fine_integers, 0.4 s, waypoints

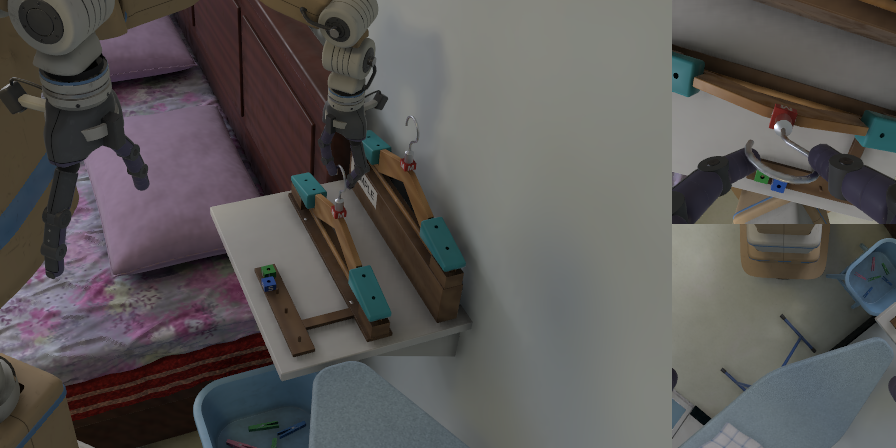R 284 13 537, 0 0 -100, 0 100 0, 126, tips 0 -74 146, 0 74 147. L 319 594 205, 0 0 -100, 90 -44 0, 29, tips 0 23 146, 0 -22 147. Base. Camera 742 -504 1108, -27 70 -65, 92 40 4
28427,1255,53707,21,-31403,55,12610,0,-7439,14612,0,7364,14674,31881,59401,20504,26650,16587,-22,2901,0,2330,14616,0,-2231,14666,0,0,0

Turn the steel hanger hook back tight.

28419,1214,53661,18,-31411,33,12610,0,-7436,14613,0,7360,14675,31613,59073,22124,24034,20174,-56,8689,0,5283,14572,0,-5194,14576,-12,16,-8
